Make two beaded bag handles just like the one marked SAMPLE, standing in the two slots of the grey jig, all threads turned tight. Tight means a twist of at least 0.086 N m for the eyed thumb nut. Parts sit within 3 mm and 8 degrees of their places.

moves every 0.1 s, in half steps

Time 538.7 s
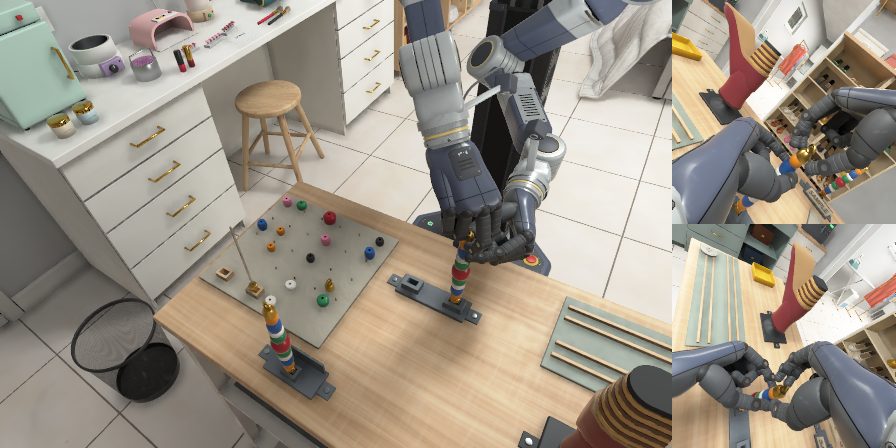C545 R533616353499600500541500409022t515528624i524565625m506565625r490540566l478539560e536605440 L534625353407518468468500595006t516467625i516438625m507455563r490457556l478459551e573612472

R499498503500404500500
R501498502502408499500
R501498502502412499500i500499500m500499500
R499498503499424498500t500504500i500495500m500495500
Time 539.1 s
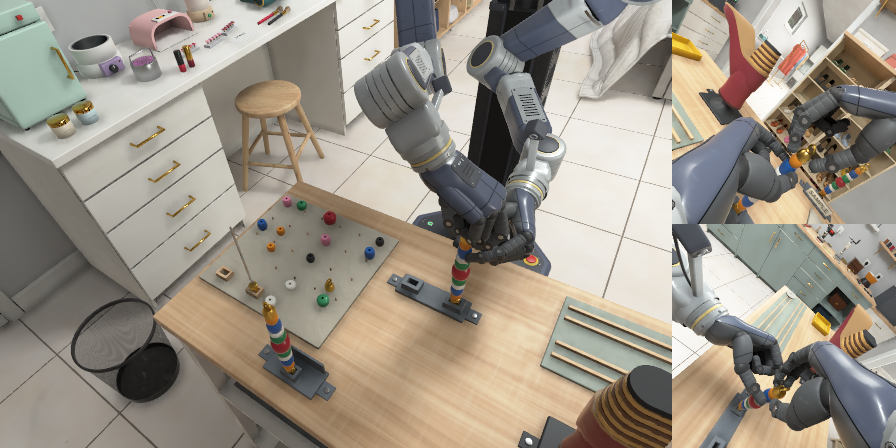C545 R533616353499600500590501456021t515528624i524565625m506565625r490540566l478539560e526591432 L534625353407518468468500595006t516467625i516438625m507455563r490457556l478459551e573612472

R500498504499440498500
R500498504500462500500t500504500i500495500m500495500
Rt499504500i500495500m500495500
R502498504500498500500i500495500m500498500 Lt501485495i501511497
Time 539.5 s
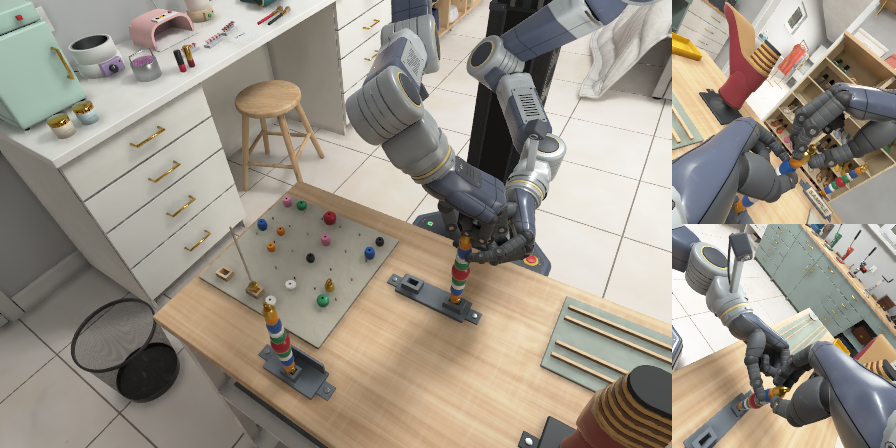C545 R533616353500600500598500478012t515533625i524559626m506560626r490540566l478539560e521579428 L534625353407518468468500595006t516467625i516438625m507455563r490457556l478459551e573612472

Rt499499500i500494500m500500499
Rt500504499i499498499m500497499
Rt501509497i499497498m500494498r500501498l501500498
R499500503500514500500t502510497r500500497
